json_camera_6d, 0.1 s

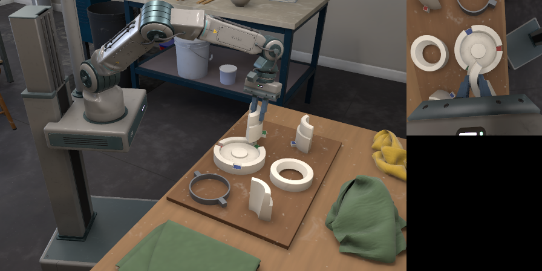R 179 -65 1327, -12 92 38, -85 -29 43, 20. Base. Camera 1615, 1 -84 -54
{"arm": {"position": [0.179, -0.065, 1.327], "rotation": [-0.506, 0.272, -0.818, -0.854, -0.290, 0.432], "gripper": 0.020}, "base": [0.000, 0.000, 0.000]}

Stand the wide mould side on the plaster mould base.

{"arm": {"position": [0.175, -0.056, 1.312], "rotation": [-0.263, 0.328, -0.907, -0.962, -0.164, 0.219], "gripper": 0.000}, "base": [0.000, 0.000, 0.000]}
